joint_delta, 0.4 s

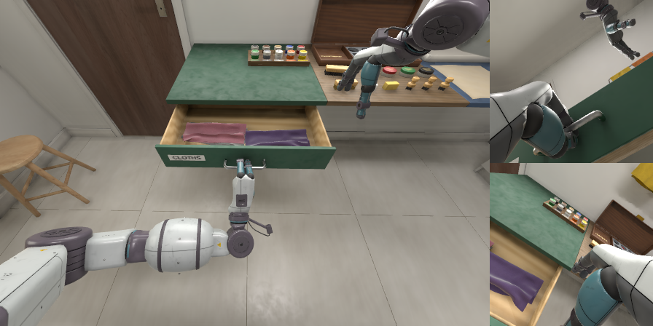R joints 136 67 -94 118 -113 71 -126, 734 -304 923, -2 0 -100, 100 0 -2, 119, tips 21 -13 152, 30 130 154, 6 130 154. L joints 71 33 -91 111 -84 -90 103, 645 4 711, 99 1 -15, -15 -1 -99, 0, tips 19 -51 152, 27 -62 154, 6 -59 152. Torso joints 280. Base. Camera 252 1 1222, 62 1 -79, 2 -100 0

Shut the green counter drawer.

R500499500499500500500500t500501500i500500500m500500500 L522484534440529542537500t505476490i501519491m501505497 B500500500
